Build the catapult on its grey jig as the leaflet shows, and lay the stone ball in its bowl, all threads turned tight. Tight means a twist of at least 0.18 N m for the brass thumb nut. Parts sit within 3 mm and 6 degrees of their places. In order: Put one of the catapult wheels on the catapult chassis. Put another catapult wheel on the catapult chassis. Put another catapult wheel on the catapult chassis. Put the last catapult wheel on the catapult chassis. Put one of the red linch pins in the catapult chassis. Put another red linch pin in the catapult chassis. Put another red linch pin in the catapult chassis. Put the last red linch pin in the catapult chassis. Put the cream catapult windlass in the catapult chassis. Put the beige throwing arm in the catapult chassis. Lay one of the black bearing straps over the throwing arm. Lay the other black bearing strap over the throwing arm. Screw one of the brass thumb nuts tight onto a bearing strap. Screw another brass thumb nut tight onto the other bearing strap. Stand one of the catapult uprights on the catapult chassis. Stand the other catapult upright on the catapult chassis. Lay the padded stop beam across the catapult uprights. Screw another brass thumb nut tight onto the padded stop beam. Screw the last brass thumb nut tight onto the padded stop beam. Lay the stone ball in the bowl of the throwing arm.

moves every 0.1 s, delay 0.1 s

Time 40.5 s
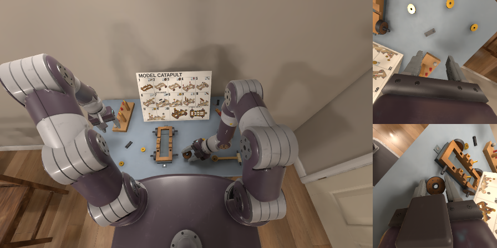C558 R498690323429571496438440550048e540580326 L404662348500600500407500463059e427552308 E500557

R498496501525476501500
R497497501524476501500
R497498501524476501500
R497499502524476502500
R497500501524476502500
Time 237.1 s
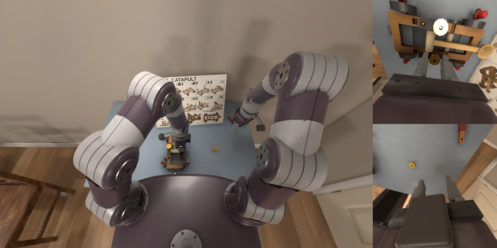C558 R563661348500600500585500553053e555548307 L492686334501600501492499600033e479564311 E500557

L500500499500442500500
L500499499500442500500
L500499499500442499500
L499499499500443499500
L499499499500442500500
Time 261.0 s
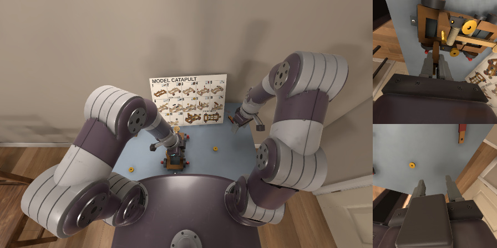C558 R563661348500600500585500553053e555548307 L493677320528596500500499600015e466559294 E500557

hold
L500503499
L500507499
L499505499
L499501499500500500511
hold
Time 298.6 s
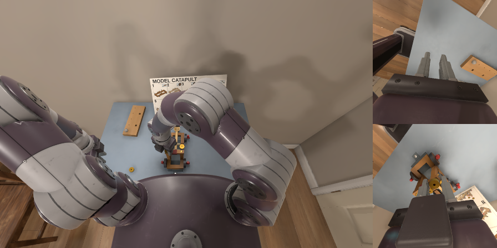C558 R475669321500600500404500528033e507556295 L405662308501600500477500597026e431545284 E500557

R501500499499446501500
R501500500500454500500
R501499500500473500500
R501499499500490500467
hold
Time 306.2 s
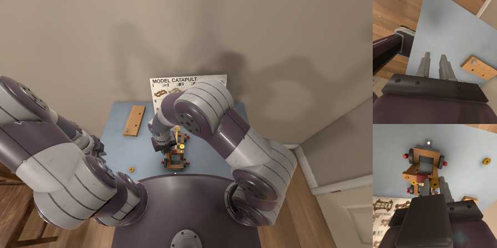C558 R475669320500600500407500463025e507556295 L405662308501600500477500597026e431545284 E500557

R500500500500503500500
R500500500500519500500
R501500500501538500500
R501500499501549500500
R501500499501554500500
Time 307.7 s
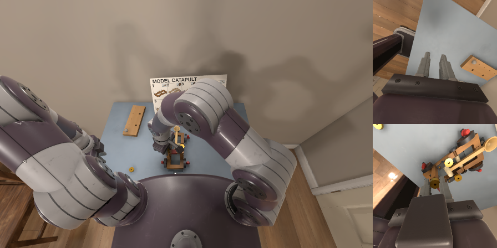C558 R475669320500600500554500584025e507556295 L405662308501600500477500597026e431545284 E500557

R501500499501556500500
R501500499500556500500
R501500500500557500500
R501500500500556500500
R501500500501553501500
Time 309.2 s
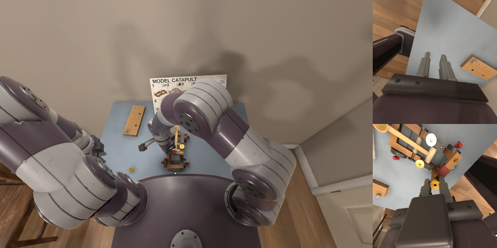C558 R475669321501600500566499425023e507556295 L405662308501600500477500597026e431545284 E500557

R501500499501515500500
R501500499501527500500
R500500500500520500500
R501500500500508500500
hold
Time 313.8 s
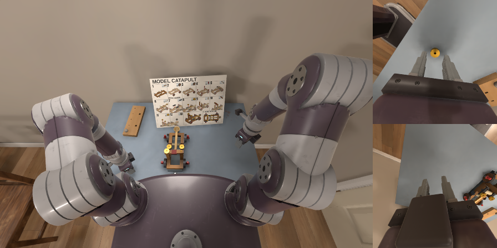C558 R563662328501600500419501441034e555543297 L426695307500600500444500583041e432569298 E500557

L498513499501498500500
L499511499
L500508498
L501504499
hold
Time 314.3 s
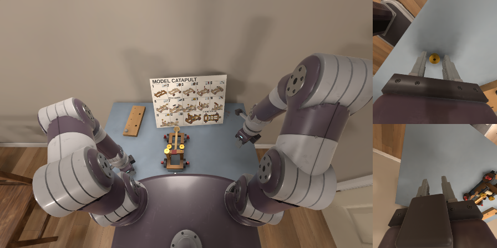C558 R563662328501600500419501441034e555543297 L425702307500600501441499581041e429575300 E500557

hold
L500499499
L500499499500500500460
hold
hold
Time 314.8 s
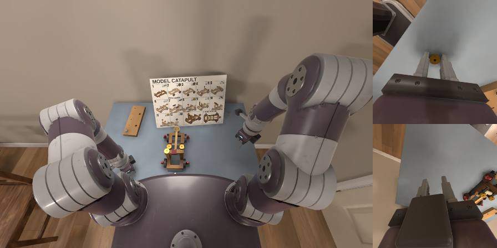C558 R563662328501600500419501441034e555543297 L425702307500600501441499581024e429575300 E500557

hold
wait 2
L500494499
L500488499
L502481500500497500500
L504475501500492500500
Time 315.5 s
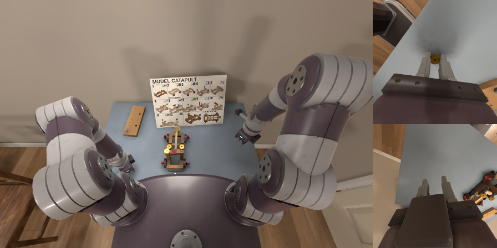C558 R563662328501600500419501441034e555543297 L426698307500600501441499581024e430573299 E500557

Re498504492 L509467502499483500500
Re498504491 L513460502499474500500e509461507
L515456502500470499500
L515457501500469499500
L517461501499470500500
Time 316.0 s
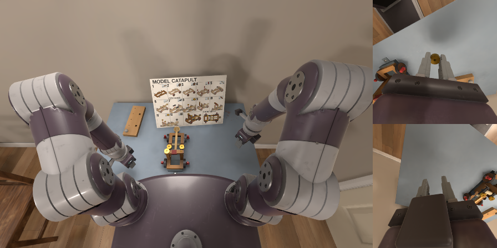C558 R563662328501600500419501441034e555544295 L431678308499600501414499550023e436554298 E500557

L518464503499471500500
L521468504499470499500
L526470505500468498500
L531475506500467499500
L536482507500466499500
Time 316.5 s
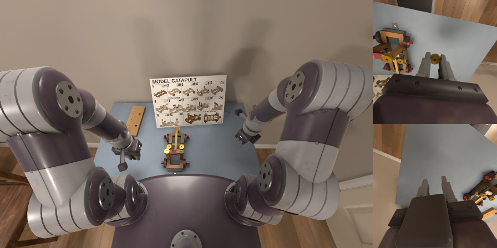C558 R563662328501600500419501441034e554544295 L443660311499600501400499495023e448540284 E500557

L541489507500466499500
L545497508500466498500
L549501509500466498500
L550502510500466498500
L550500510500466498500
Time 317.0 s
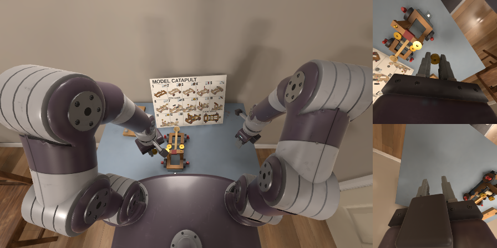C558 R563662328501600500419501441034e554544295 L466657315498600500422499437023e457538282 E500557

L550497509500466498500
L548495508500468499500
L541497507500472499500
L529501505500479499500
L514507503
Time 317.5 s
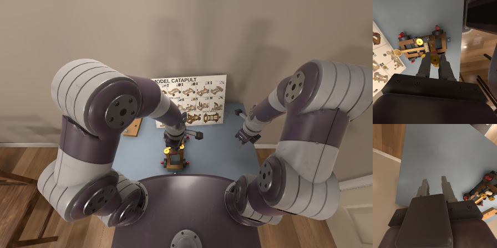C558 R563662328501600500419501441034e554544295 L490656320499600499468499405023e468541287 E500557

L504509501500497499500
L500505500
hold
hold
L500504499501500500500
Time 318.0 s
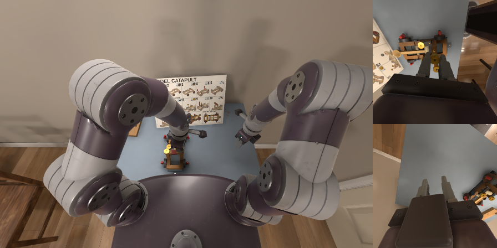C558 R563662328501600500419501441034e554544295 L492659321500600499474499404023e471543290 E500557

L500508500
L500511500501500499500
L500512500
L499511500
L499509500
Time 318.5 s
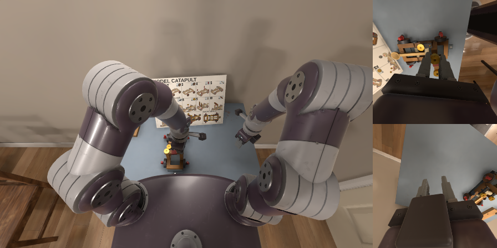C558 R563662328501600500419501441034e554544294 L493664321500600500474500404023e473545293 E500557

L500506500
L500504500
L500503499
L499503499
L499503499
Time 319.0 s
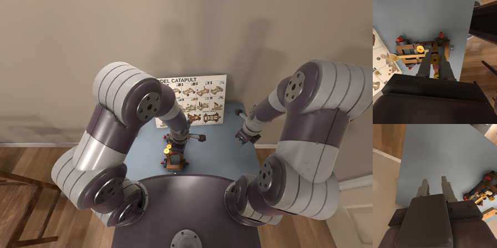C558 R563662328501600500419501441034e554544295 L493668321500600500474500404023e475548295 E500557

L499503499
L500502499
L500500500
hold
hold
L500500500501519499500
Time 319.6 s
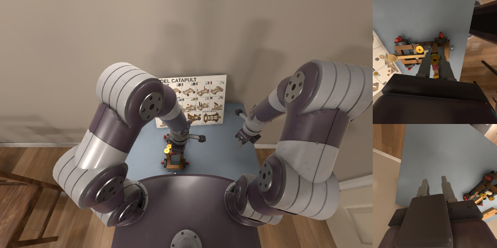C558 R563662328501600500419501441034e554544295 L493669321500600500474500404023e475548296 E500557

L500500500501538499500
L500500500501548500500
L500500500501552500500
L499500500501555500500
L499500500501556500500
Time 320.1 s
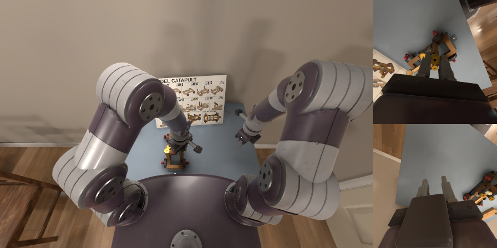C558 R563662328501600500419501441034e554544295 L493669321500600500420500440023e475548296 E500557

L499500500500554500500
L500500500500555500500
L500500500501555500500
L499500500501555500500
L499500500501555500500
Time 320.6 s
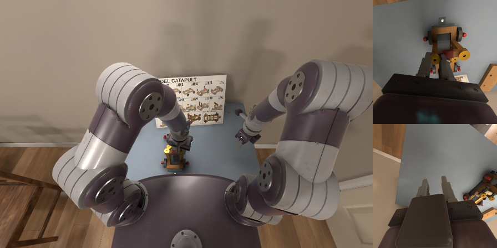C558 R563662328501600500419501441034e554544295 L493669321501600501412500548023e475548296 E500557

L499500500501555500500
L499500500501555501500
L499500500501555501500
L499501500501555501500
L499501500501555500500
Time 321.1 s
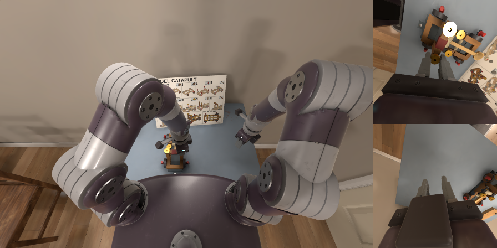C558 R563662328501600500419501441034e554544295 L493669321501600500486500599023e475548296 E500557

L499500500501555500500
L499500501501554500500
L499501501501555500500
L499501500501555500500
L500501500502555500500
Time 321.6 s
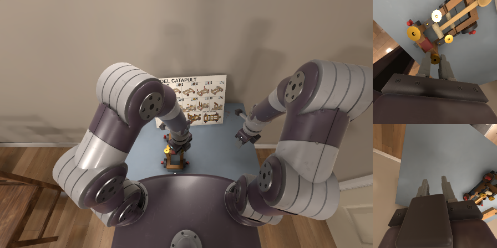C558 R563662328501600500419501441034e554544295 L493669321500600500577500563023e475549296 E500557

L500501500501554500500
L499501500501551500500
L499501500501544499500
L499501500500526500500
L499500500500510500500
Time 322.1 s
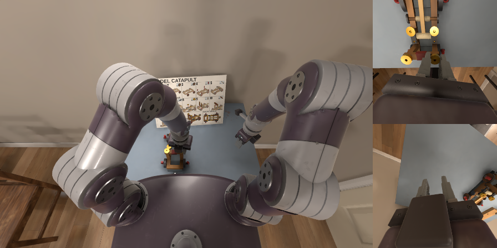C558 R563662328501600500419501441034e554544295 L493669321501600501596500474023e475548296 E500557

hold
hold
L499501500501499500510
hold
L499500499
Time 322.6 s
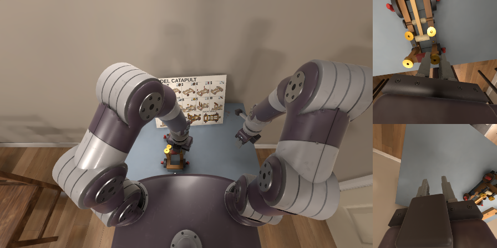C558 R563662328501600500419501441034e554544295 L493669321501600501594500465033e475549296 E500557

L500499499500500500500
L500499499500497500500
L499499499500480500500
L499499499500462500500
L499500499500450500500
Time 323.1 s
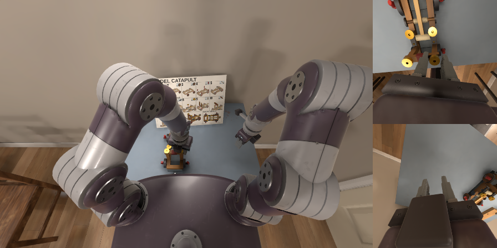C558 R563662328501600500419501441034e554544295 L493669321501600501598500478033e475549296 E500557

L500500499500444500500
L500499499500443500500
L499499499500443500500
L499500499500442500500
L499500500500443500500
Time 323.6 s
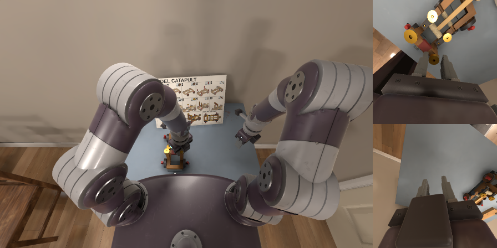C558 R563662328501600500419501441034e554544295 L493669321500600501570499571033e475549296 E500557

L500499500500442500500
L500499499500442500500
L499499499500443499500
L499500499500443499500
L499500499500442500500
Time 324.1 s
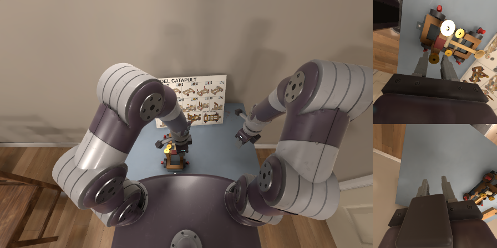C558 R563662328501600500419501441034e554544295 L493669321501600501470499595033e475549296 E500557

L500499499500442500500
L500499499500442500500
L499499499500442499500
L499500499500442499500
L499500499500443500500
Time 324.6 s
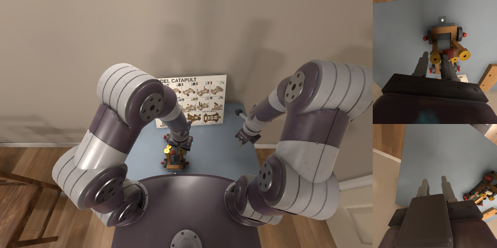C558 R563662328501600500419501441034e554544295 L493669321500600501401500517033e475549296 E500557

L500499499499443500500
L500499499500442499500
L499500499500442499500
L499500499500442500500
L499499499500442500500
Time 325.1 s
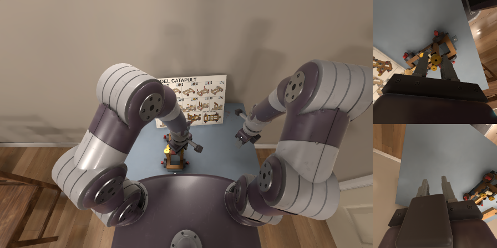C558 R563662328501600500419501441034e554544295 L493669321501600501439501421033e475549296 E500557

L500499499500443500500
L500499499500447500500
L499499499500454500500
L499499499500472500500
L499500499501490500467
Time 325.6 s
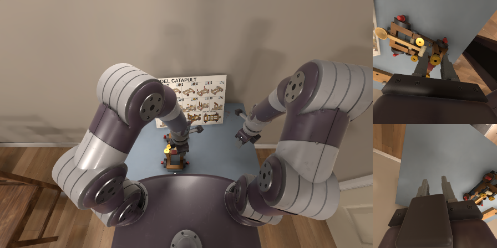C558 R563662328501600500419501441034e554544295 L493669321500600500534500406033e475549296 E500557

L500500500501499500500
hold
hold
L499499499500504500500
L499499499500520500500
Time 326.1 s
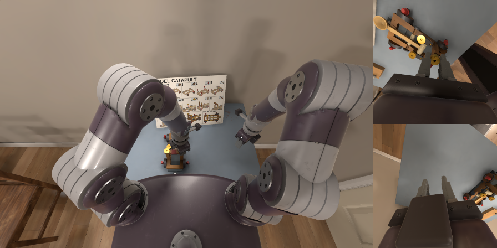C558 R563662328501600500419501441034e554544295 L493669321500600501542501409023e476549296 E500557

L499499499500538499500
L499499499500550500500
L499500499500556500500
L499500500500557500500
L499500500501557501500
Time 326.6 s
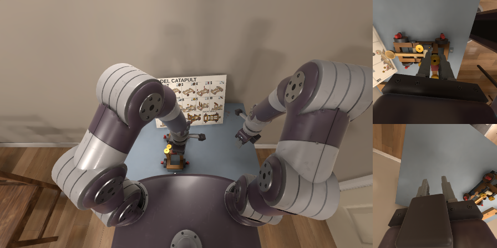C558 R563662328501600500419501441034e554544295 L493669321501600501473501404023e475549296 E500557

L499500500501558501500
L499500500500558500500
L499500500500558500500
L499500500501558500500
L499500500501558501500
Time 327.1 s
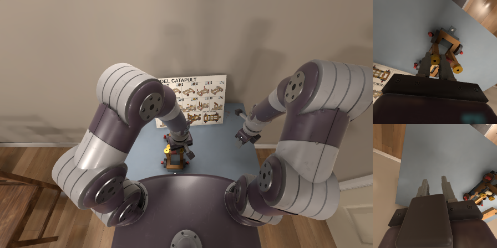C558 R563662328501600500419501441034e554544295 L493669321501600500402501479023e475549296 E500557

L499500500501558501500
L499500499501557501500
L499500500501558500500
L499500500500558501500
L499500500501558501500
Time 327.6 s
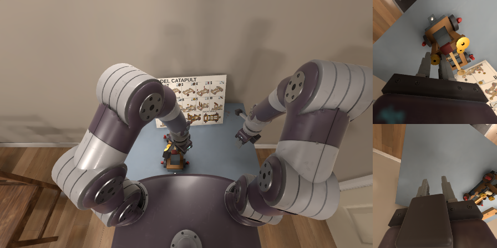C558 R563662328500600500419501441034e554544295 L493669321501600501435500576023e475549296 E500557

L499500500501558500500
L499500500501557500500
L499500500502557500500
L499500500502558500500
L499500501501558500500
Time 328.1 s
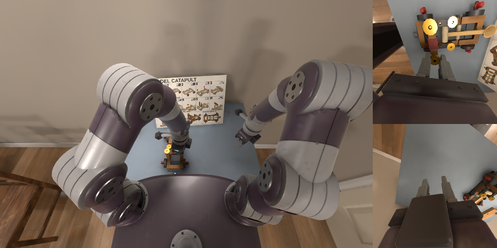C558 R563662328501600500419501441034e554544295 L493669321501600500537500593023e475549296 E500557

L500500501501558500500
L500500500501557500500
L500500500501557500500
L499500500501553500500
L499500500501546499500
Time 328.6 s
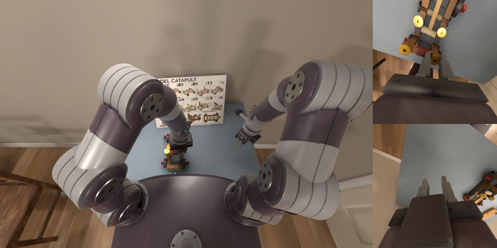C558 R563662328501600500419501441034e554544295 L493669321500600500599500511023e476549296 E500557

L499500500501528499500
L499500500501510500500
hold
hold
L499500500501500500510
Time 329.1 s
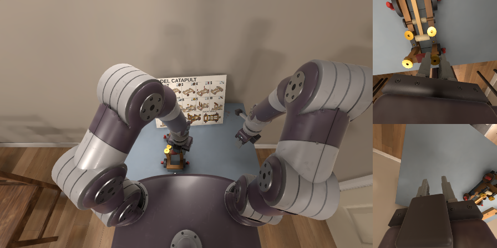C558 R563662328501600500419501441034e554544295 L493669321501600500594500467023e475549296 E500557

hold
hold
L500499499
L500499499500496500500
L499499499500480500500
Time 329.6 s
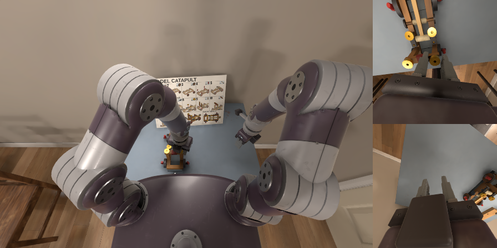C558 R563662328501600500419501441034e554544294 L493670321501600501594500467033e475549296 E500557

L499499499500462500500
L499499499500450500500
L500500499500444500500
L500500499500442500500
L499499499500442500500
